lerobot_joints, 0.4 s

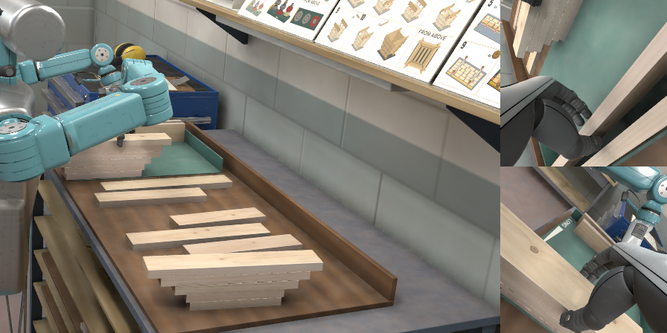R joints 118 -13 -93 71 111 -52 -8, 421 233 118, 0 0 -100, 0 100 0, 56, tips 15 10 125, 21 80 126, 5 81 126. L joints 67 77 -39 88 98 -82 -85, 520 491 70, 35 31 -88, -13 95 29, 28, tips 16 -23 124, 21 -66 125, 4 -66 125. Torso joints 203. Base. Camera -123 -1660 696, 42 85 -31, 90 -42 10
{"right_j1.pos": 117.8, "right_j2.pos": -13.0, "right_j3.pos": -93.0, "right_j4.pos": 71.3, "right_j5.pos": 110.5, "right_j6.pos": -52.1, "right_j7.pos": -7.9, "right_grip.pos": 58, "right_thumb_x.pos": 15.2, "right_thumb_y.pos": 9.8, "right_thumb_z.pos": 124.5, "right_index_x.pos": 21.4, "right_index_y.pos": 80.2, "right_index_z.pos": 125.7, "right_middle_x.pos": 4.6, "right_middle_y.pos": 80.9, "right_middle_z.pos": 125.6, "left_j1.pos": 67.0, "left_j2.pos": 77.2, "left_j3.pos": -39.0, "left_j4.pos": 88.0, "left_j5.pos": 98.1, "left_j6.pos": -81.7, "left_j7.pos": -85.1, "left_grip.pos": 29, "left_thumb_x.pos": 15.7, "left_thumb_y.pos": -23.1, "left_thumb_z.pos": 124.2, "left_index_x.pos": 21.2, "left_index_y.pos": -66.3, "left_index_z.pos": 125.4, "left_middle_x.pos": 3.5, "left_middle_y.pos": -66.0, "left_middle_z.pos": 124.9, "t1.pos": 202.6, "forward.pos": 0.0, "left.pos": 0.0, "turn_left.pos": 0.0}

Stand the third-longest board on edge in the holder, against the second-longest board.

{"right_j1.pos": 117.9, "right_j2.pos": -13.0, "right_j3.pos": -93.0, "right_j4.pos": 71.3, "right_j5.pos": 110.5, "right_j6.pos": -52.0, "right_j7.pos": -7.9, "right_grip.pos": 39, "right_thumb_x.pos": 18.2, "right_thumb_y.pos": 52.4, "right_thumb_z.pos": 113.0, "right_index_x.pos": 20.2, "right_index_y.pos": 54.6, "right_index_z.pos": 119.5, "right_middle_x.pos": 4.5, "right_middle_y.pos": 65.0, "right_middle_z.pos": 121.3, "left_j1.pos": 71.0, "left_j2.pos": 74.7, "left_j3.pos": -42.6, "left_j4.pos": 99.7, "left_j5.pos": 78.2, "left_j6.pos": -87.4, "left_j7.pos": -69.3, "left_grip.pos": 66, "left_thumb_x.pos": 15.2, "left_thumb_y.pos": -6.8, "left_thumb_z.pos": 124.2, "left_index_x.pos": 21.2, "left_index_y.pos": -85.5, "left_index_z.pos": 125.4, "left_middle_x.pos": 3.5, "left_middle_y.pos": -85.1, "left_middle_z.pos": 125.0, "t1.pos": 202.6, "forward.pos": 0.0, "left.pos": 0.0, "turn_left.pos": 0.0}
